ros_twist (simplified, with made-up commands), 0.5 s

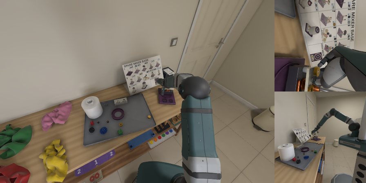R 777 104 125, 47 -40 -79, 66 75 2, 19, tips 15 23 124, 16 70 125, 7 44 74. Base. Camera 19 190 780, 69 15 -71, 21 -98 0

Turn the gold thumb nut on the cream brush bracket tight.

twist: {linear: {x: 0.000, y: 0.000, z: 0.000}, angular: {x: 0.00, y: 0.00, z: 0.00}}
gripper: {position: 0.000}
thumb: {thumb_x: 0.001, thumb_y: 0.018, thumb_z: 0.000}
index: {index_x: 0.001, index_y: -0.022, index_z: -0.001}
middle: {middle_x: 0.000, middle_y: 0.000, middle_z: 0.000}
cmd_vel: {linear: {x: 0.000, y: 0.000}, angular: {z: 0.000}}
